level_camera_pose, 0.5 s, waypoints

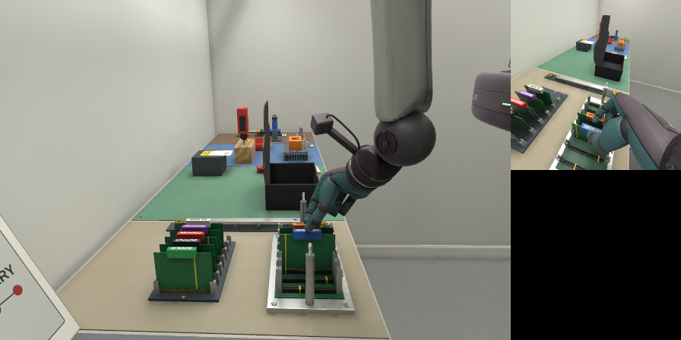R 88 269 601, -50 87 4, 8 0 100, 8, tips 15 31 124, 15 63 126, 6 44 71, -10 40 64, -21 40 57. Base. Camera 385, -1 27 96, 100 3 0
R522567400450587504508500600008t500500500i500500500m500500500r500500500l500500500 B500500500

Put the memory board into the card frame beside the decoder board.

R522567400450587504508500600000t500508501i501490500m500500502r500501502l500499502
